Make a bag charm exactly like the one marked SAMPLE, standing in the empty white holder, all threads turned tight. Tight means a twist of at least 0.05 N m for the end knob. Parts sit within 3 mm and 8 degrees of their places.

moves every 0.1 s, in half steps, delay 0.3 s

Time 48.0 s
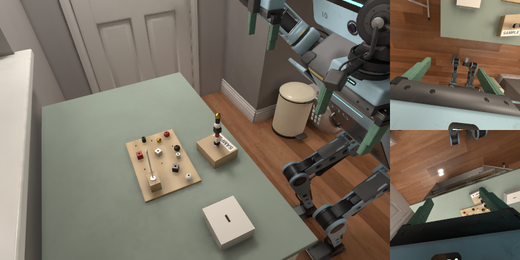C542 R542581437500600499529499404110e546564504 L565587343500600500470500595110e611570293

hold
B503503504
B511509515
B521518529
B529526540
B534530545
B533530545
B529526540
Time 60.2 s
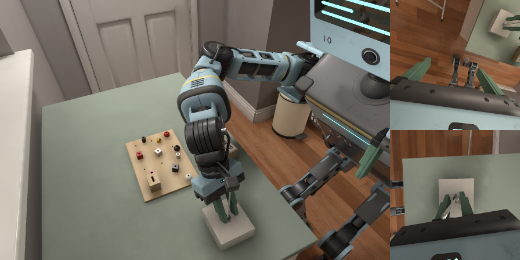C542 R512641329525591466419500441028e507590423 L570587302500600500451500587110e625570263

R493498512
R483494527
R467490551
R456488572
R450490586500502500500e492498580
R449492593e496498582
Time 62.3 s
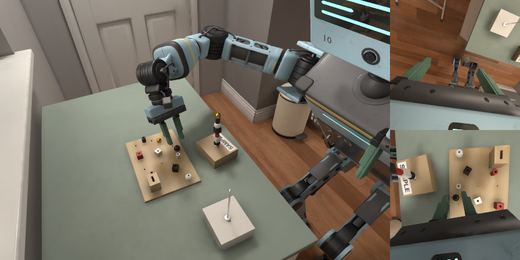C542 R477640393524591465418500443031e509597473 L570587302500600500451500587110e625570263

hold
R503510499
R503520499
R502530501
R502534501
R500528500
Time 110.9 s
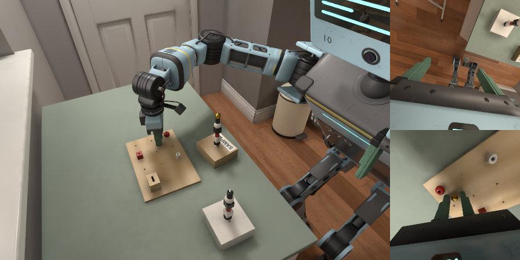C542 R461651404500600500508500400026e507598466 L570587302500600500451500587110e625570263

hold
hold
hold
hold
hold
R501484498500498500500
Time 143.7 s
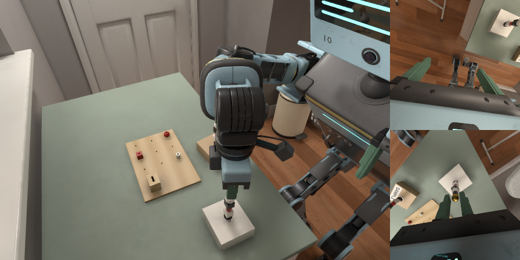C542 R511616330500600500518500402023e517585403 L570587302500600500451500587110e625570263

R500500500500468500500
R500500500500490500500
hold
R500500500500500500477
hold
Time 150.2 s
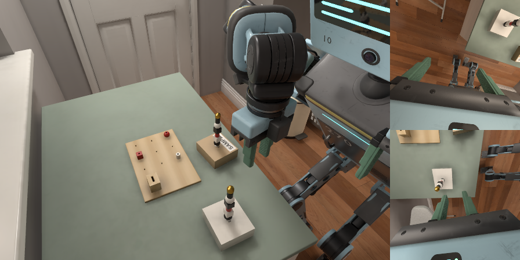C542 R524599338500600500581500558034e527560412 L570587302500600500451500587110e625570263

done
